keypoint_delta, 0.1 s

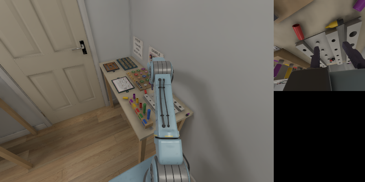R 134 621 732, 5 99 -16, 96 -1 27, 56. Camera 664, 0 66 75, 100 0 0

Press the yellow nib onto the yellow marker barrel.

R506509509498504516490504539
